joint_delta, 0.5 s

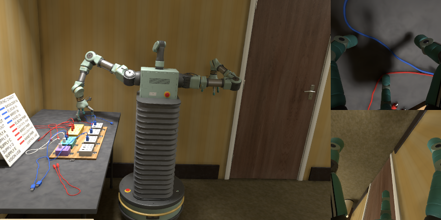R joints 97 100 -68 129 -133 149 151, 232 -474 273, 0 0 -100, 100 0 0, 142, tips 0 -82 147, 71 41 147, -71 41 147. L joints 126 52 117 111 -86 -57 -53, 156 566 35, 24 -19 -95, -16 -98 15, 105, tips 0 61 146, 52 -30 146, -52 -30 147. Torso joints 313. Base. Camera -1948 150 719, 96 -11 -27, -9 -99 7

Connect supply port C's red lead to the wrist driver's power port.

L471494536391441477642501t500500500i500500500m500499500 B500500500
